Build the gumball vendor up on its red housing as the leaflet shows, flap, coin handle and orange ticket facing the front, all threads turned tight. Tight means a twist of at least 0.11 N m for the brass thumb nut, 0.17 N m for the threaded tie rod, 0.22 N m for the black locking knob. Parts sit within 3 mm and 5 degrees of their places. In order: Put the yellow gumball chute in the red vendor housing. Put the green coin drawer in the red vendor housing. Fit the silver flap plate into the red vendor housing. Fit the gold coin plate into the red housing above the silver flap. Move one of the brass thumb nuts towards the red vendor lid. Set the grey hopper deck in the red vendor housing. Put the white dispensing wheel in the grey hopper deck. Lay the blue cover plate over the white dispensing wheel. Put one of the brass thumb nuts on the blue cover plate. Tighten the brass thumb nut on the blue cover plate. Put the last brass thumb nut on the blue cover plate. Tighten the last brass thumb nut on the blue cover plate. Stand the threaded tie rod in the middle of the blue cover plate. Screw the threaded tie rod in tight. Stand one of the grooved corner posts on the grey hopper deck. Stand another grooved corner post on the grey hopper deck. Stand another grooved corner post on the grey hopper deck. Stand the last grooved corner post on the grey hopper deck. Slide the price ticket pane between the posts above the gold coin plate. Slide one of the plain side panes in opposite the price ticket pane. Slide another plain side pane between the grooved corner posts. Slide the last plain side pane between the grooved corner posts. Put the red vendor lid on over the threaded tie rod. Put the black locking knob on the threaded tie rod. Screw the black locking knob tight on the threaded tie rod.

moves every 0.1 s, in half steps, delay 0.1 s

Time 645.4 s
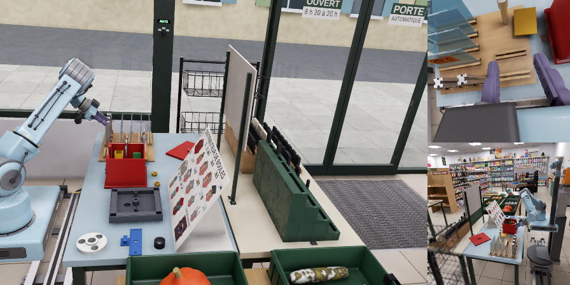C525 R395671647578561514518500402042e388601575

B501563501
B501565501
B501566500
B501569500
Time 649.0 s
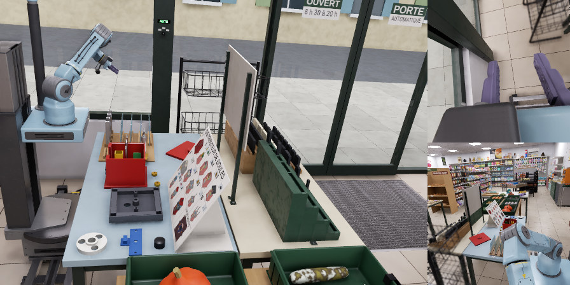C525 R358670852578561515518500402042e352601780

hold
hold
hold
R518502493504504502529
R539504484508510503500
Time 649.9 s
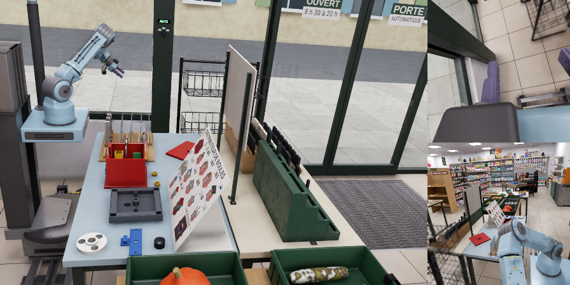C525 R371672847577563512507510401071e359600775

R602510459522528510500e556498454
R601510457522526510500e553498454
R600510453523526509500e550496451
R597508447522526507500e548496448
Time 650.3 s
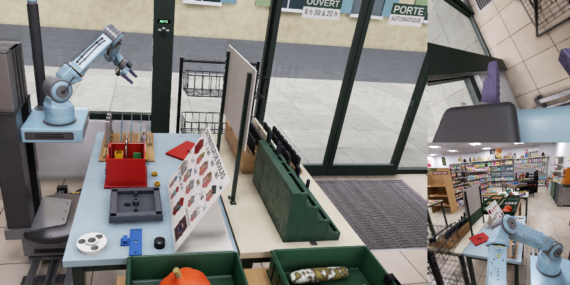C525 R396675837574567507482529406071e374599763

R594506440522526507500e545494445
R590506435522526507500e542494442
R588506434521526506500e540494439
R587506435521526506500e537498442
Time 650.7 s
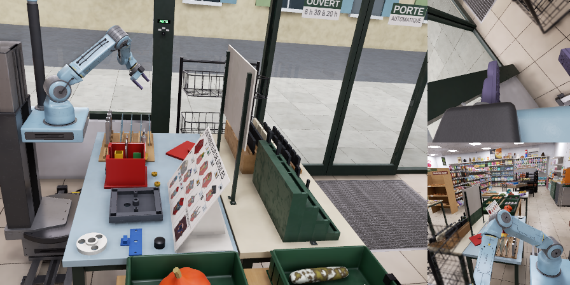C525 R416676823571570504463542417071e383598750

R586506431522526507500e534496439
R582504426524526506500e531496436
R576502420522526504500e528494431
R573502416522524504500e523492429
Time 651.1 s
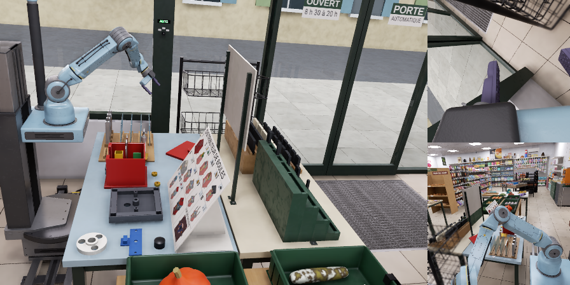C525 R432677810569572502448552432071e389597740

R570500413522524504500e519492428
R566500411521524503500e516494430
R564502410521526503500e515496429
R562500409521526503500e511496430
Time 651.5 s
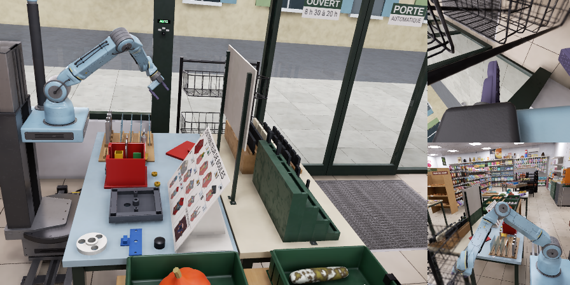C525 R449678788567574501434561456071e394596721

R555500407521524503500e506496428
R551498403523524502500e501494425
R542496399523524502500e495492425
R536496398523524502500e491490426
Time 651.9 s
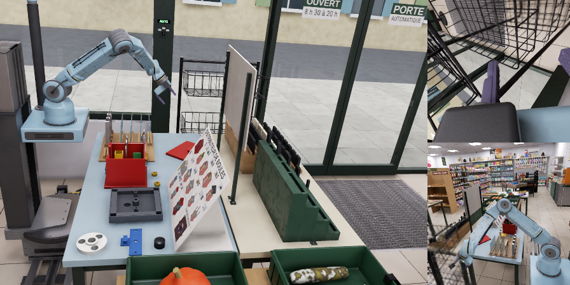C525 R461677767566575501427565480071e394595705

R534494396523524502500e488492425
R533496395523524502500e488494425
R532496393523524502500e484496427
R526494393523524502500e481496429
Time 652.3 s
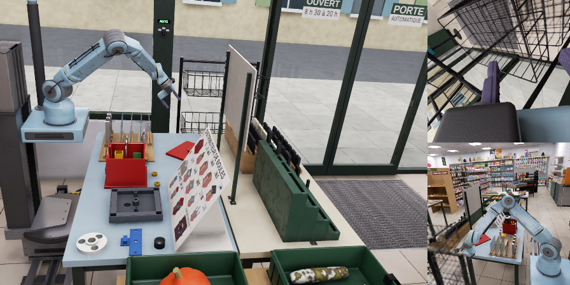C525 R468676745565576502424565505071e391593688

R519492391521524500500e475494429
R509492391521524500500e469492431
R502492390523524499500e464492431
R499490392523524499500e461492433
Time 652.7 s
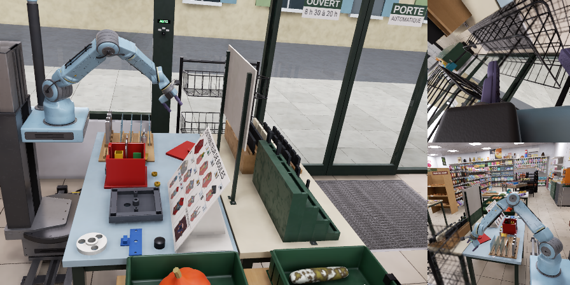C525 R472675721566575503427562529071e385592673

R498488388524524500500e459494435
R496490392521524500500e457496439
R489490393523524499500e454496442
R482488391524524497500e449494441
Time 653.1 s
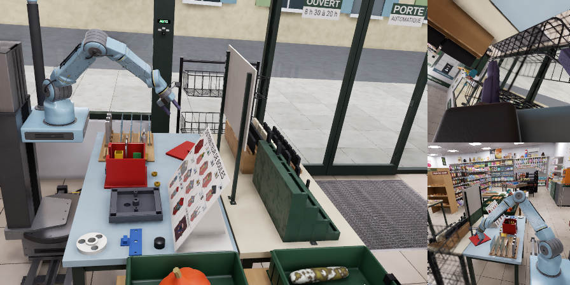C525 R471673697567574504435555553071e375590660

R473486393523524499500e443492446
R468486396523524499500e438492450
R465486395523524496500e437492454
R463486400523524496500e438492459
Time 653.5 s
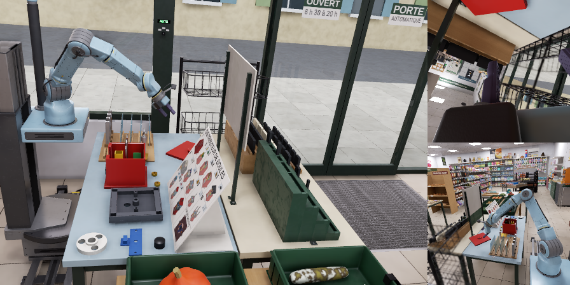C525 R464670673569573505448545572071e362588649

R459484401524524497500e436492463
R456482401524524495500e432496461
R450482403524524495500
R441482408524526495500
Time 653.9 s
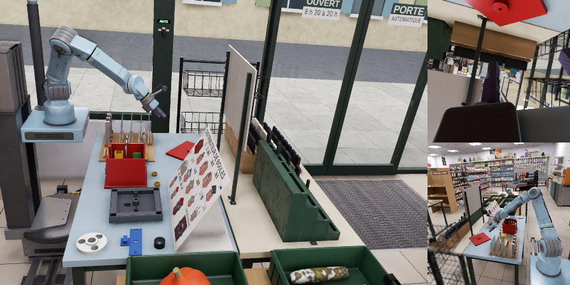C525 R455666652572569505464531588071e347588639

R435480413524524495500
R433482417523524493500
R432498413523524493500
R439514423523522493500
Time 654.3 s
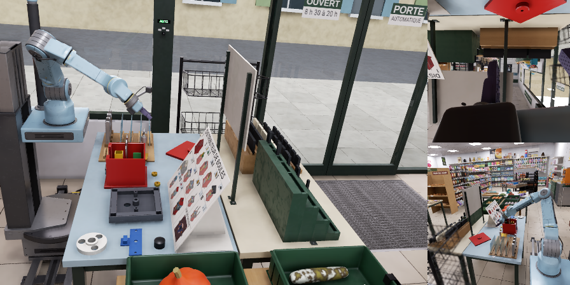C525 R442663635575566504480517596071e332591631

R452538439519518494500
R466558458513512497500
R483570478507506499500
R490578485503504500500e567474529
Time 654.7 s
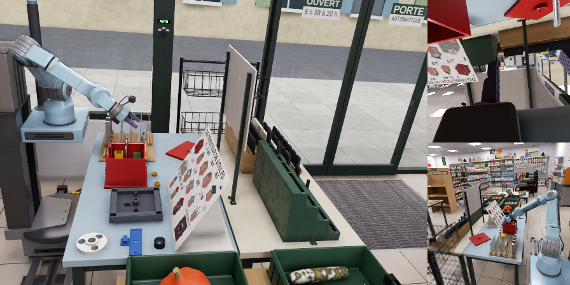C525 R431672621578562502494503600071e323596625

R496578495500502500500e580480528
R497578497
R499580496
R500578500
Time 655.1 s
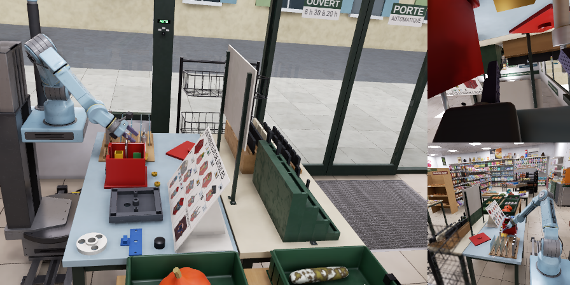C525 R430687620578562502495502600071e336595628

R500564500
R500542500
R498522501
hold
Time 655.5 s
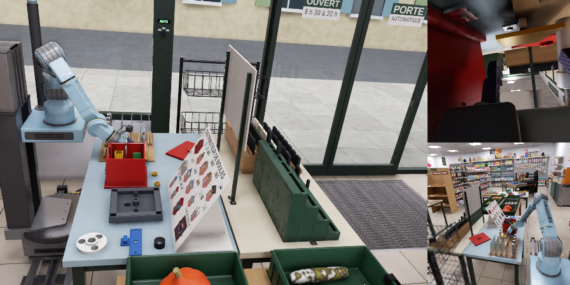C525 R430701620578562502495502600071e345602626

hold
R500500500
R500502500e496504495
R500516500502500499500e498516489
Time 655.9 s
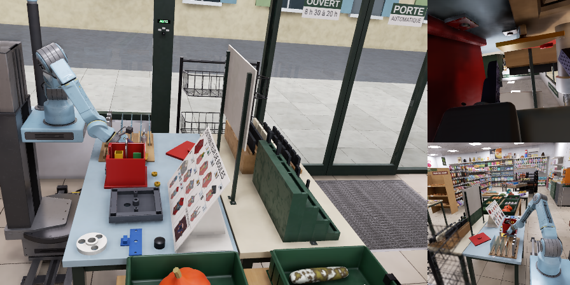C525 R430702620578562502495503600071e345602626

R497530500503500497500e503528482
R500532503503500497500
R500524503
R500514503
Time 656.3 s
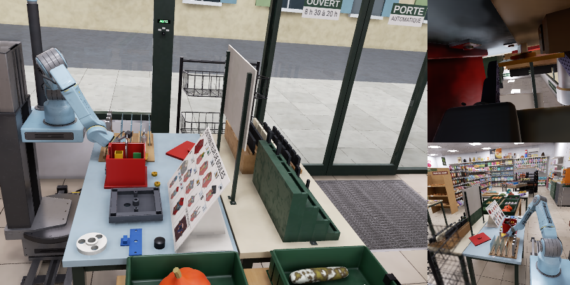C525 R430707620579561503495501600071e346606623

hold
R498500501
R500500500500500500460
R500500500500500500460
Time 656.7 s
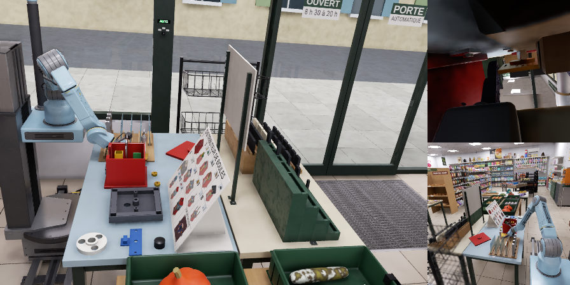C525 R430708621579561503495501600071e347607623

R500500500500500500460
R500500500500500500460
R500500500500500500490
R500500500500500500490
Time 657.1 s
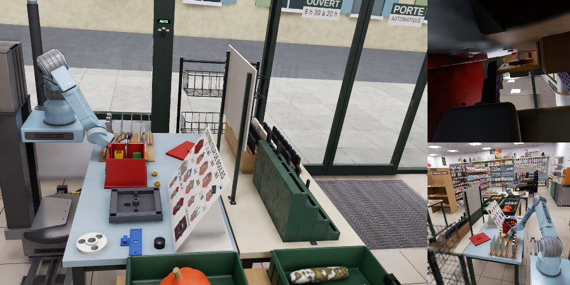C525 R430708621579561503495501600061e347607623

R500500500500500500490
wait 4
R500482500
R500458500
R500428500e465456520
R501408502e449450521
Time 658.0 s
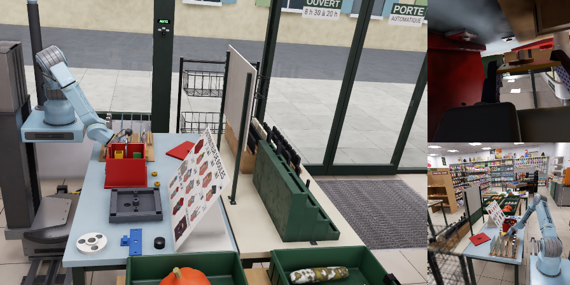C525 R430700620579561503495501600061e343601626

R504396502500498497500
R510396505500496494500
R518418506498492491500e441500487
R524442506496488490500e451526471
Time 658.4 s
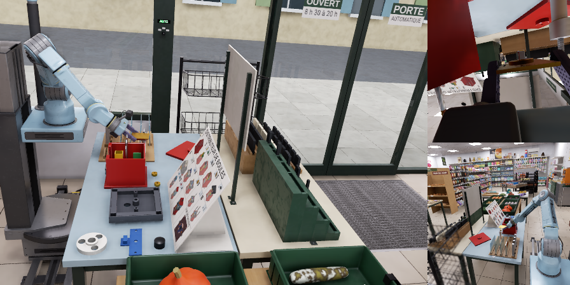C525 R432679622581559505492503600061e330595627

R525454505495486488500e468528472
R529454509495486488500e495504497
R535458519495478485500e532478522
R540466534495466485500e552474532
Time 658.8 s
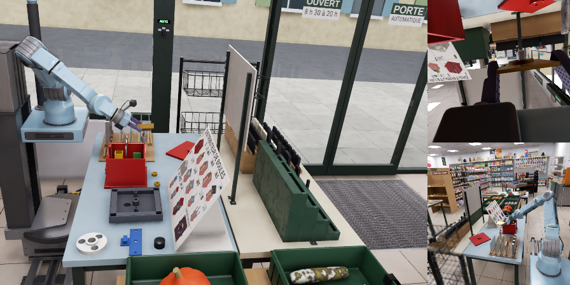C525 R438669624585551513480508598061e330595627

R541468538494460487500e551486522
R531474548495454494500e560482533
R517482556497448503500e568476544
R502490560496444514500e570478550
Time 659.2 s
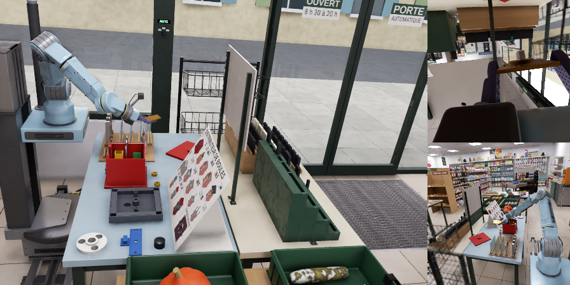C525 R445664632580548536453512587061e339592632

R484500551494446527500e561482545
R469504540492450536500
R459506525488458547500
R450504509483466554500
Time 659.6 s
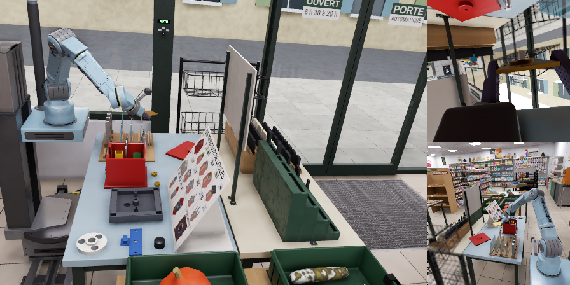C525 R440664642548565559422501562061e352588641

R446500496479476558500
R443490483475484559500
R446480475470492560500
R451470468466500559500
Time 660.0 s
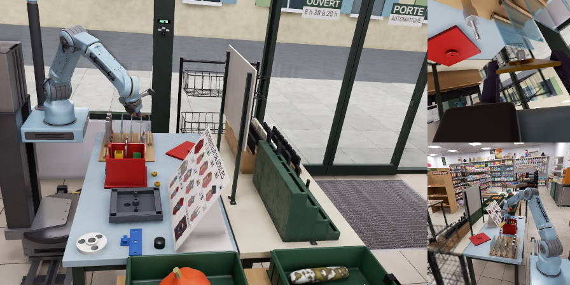C525 R427662640500588548419472552061e362585653

R456460464464508556500
R459450464460514551500
R464444468457520548500
R468436469453524543500
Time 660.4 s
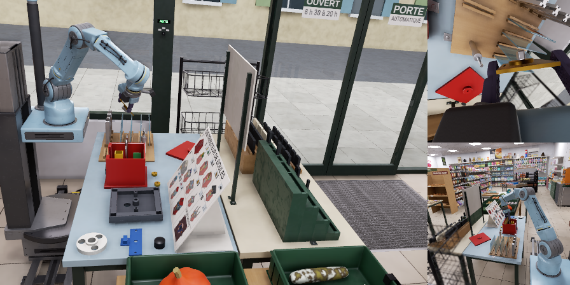C525 R418652632468592523439462569061e368582663

R474430473452528539500
R476426478449530533500e513494534
R480426483450532528500e510494533
R484448488453532522500e513496531
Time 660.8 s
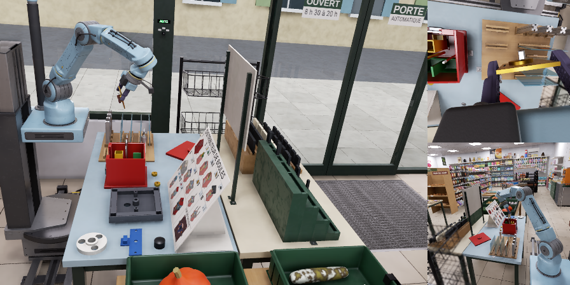C525 R412636627448586499466480592061e371581671

R489494491458528518500
R492538494469520513500
R496566498482512507500
R497574500
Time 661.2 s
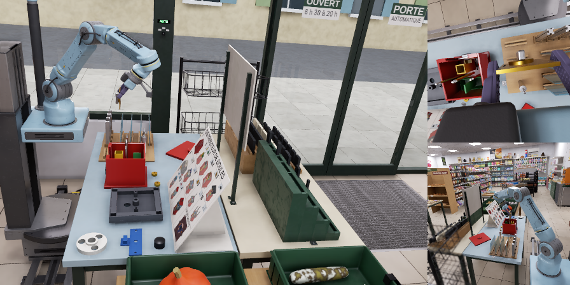C525 R411639626439579489481500598061e373581674

R500580500
R500580500500500500500
R501578502e514522480
R500578500
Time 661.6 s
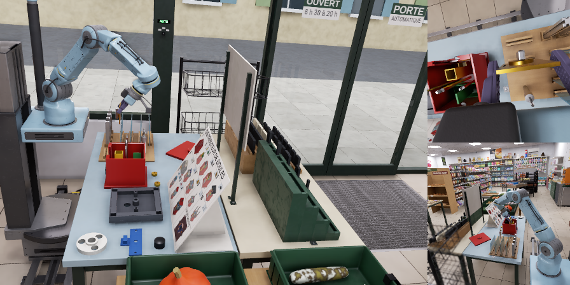C525 R411659626439578488482502598061e378586670

R499578498
R500578500
R501578502
R501580502
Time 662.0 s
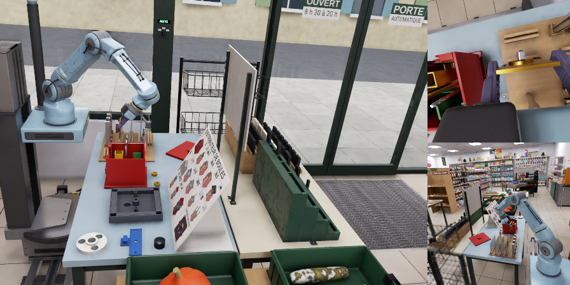C525 R411676626439578488483502598061e382592667

R500578500e522536476
R500570500e519534476
R500550500
R501532502
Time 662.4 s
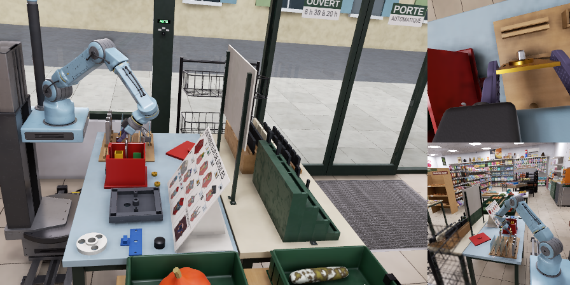C525 R411691626439578488482502598061e387599663

hold
hold
hold
hold
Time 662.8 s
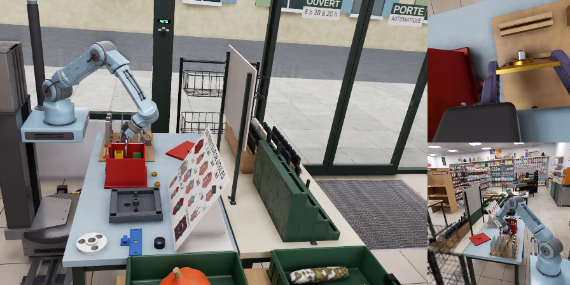C525 R411693626439578488482501598061e387600662

R500502500
R502504499
R502508499
R500508500
R500508500
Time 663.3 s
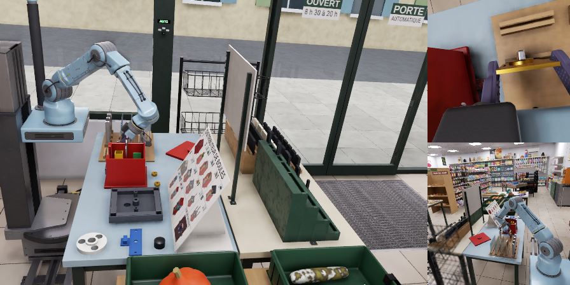C525 R411694626439578488482501598061e388601662

R500508500
R500498500
R500492500
hold
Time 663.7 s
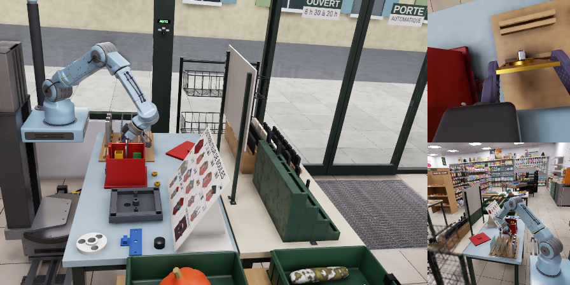C525 R411694626439578488482502598061e388601662

hold
hold
hold
R500496500
R500492500
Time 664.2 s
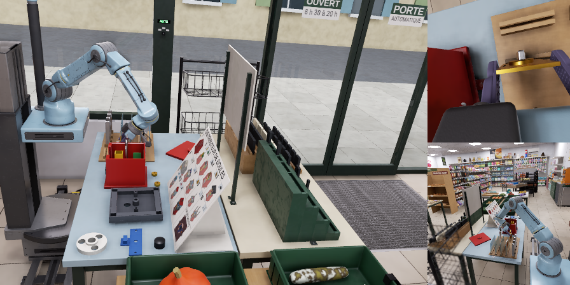C525 R411694626439578488482501598061e388601662

R500490500
R500492500
hold
hold
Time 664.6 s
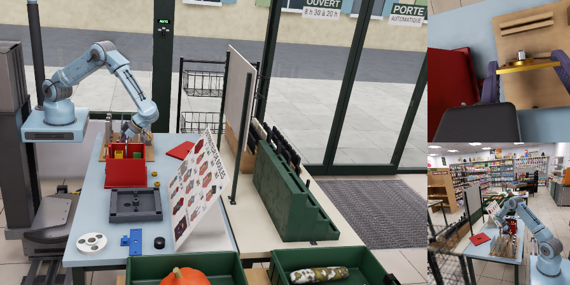C525 R411693626439578488482501598061e387600662

hold
R501500502501500502500
R501504502
R501508502
R500510500
R500508500
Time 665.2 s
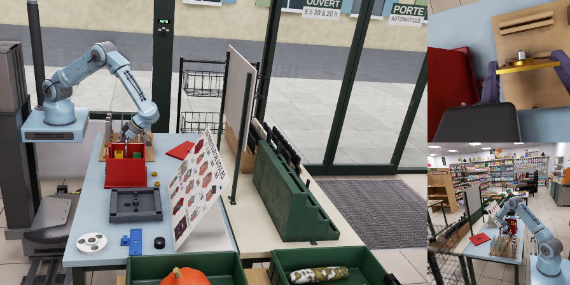C525 R411694626439578488482501598061e388601662

R500508500
R501510502
R501510502
R500508500
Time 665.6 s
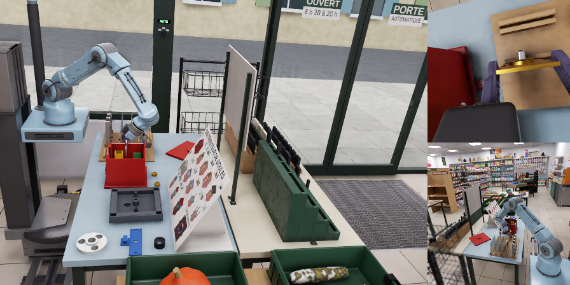C525 R411696626438578488482501598061e389602662

R500506500
R500504500
hold
hold
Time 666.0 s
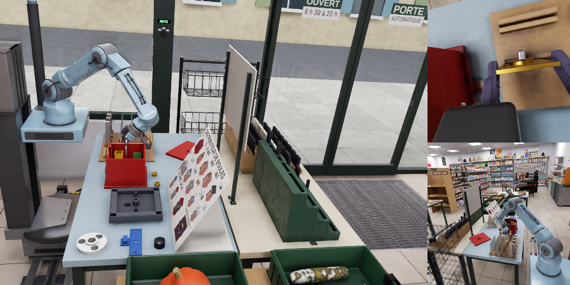C525 R411697626439578488482501598061e389603662

hold
R500502500500502500510
R500502500500502500508
hold
hold
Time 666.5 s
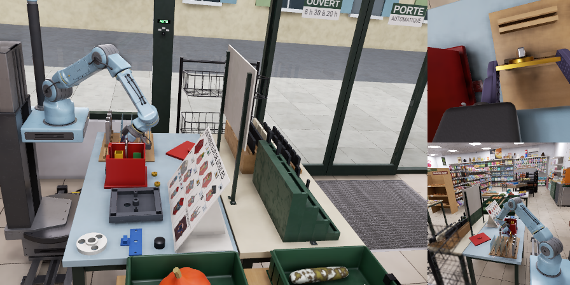C525 R411698626439578488482501598071e389603662

R504496499
R510490499
R511478498
R509468498
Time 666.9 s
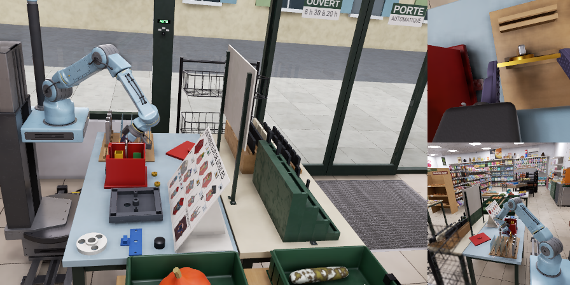C525 R412696626438578489482501598070e389603662

R504462502501498489500
R500464503503498470500
R495474504507500454500e422430483
R494488505510500441500
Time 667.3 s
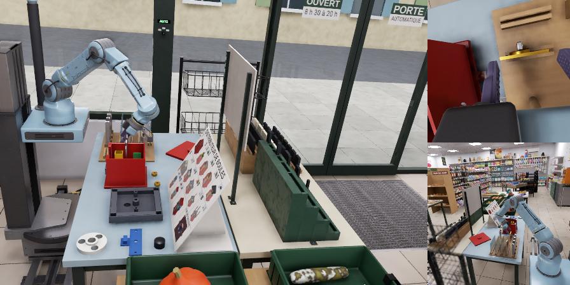C525 R413689626447584489482501598070e384596663

R495496507512500434460
R497496508513500433460
R497496505513500436460
R497494505511500443465
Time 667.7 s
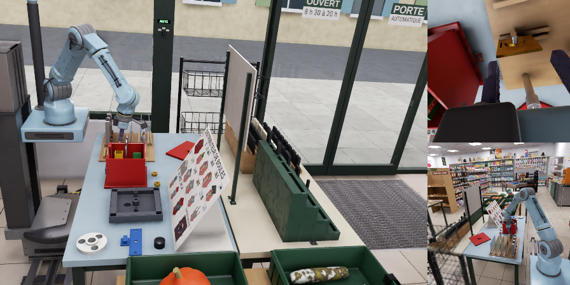C525 R412687627496600498482502598049e359580657

R497496505511500448500
R497496505509500452500
R497494503507500457500
R498494504507498459500
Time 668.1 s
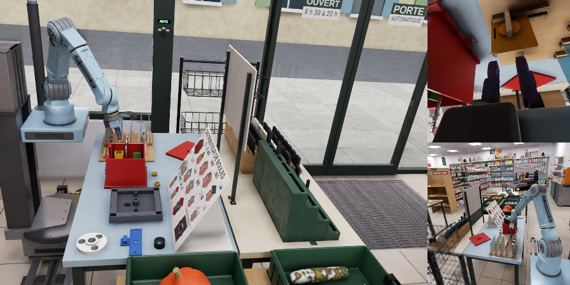C525 R412686629533594504483502599021e341579648

R497496503509498458500
R495496504510500457500
R494492502509500458500
R495490504507498457500
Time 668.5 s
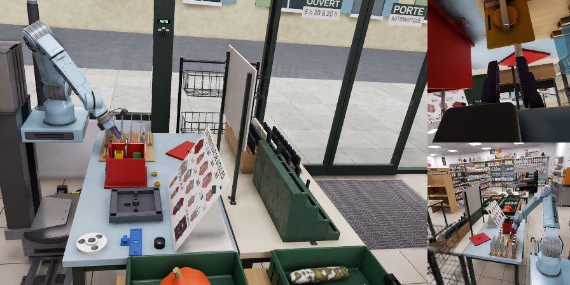C525 R411685629557582509484501599021e326585636

R495490504509500452500
R494490502509500452500
R493492504509500452500
R493496504507498454500e407656445
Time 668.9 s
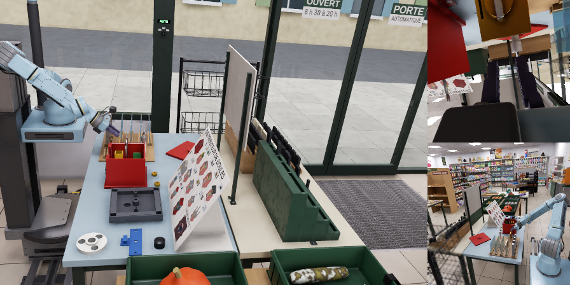C525 R410683630583555513484501599021e296615615

R494502502507498457500e423658461
R497516503505500472500
R497528503504500489500
R500522503
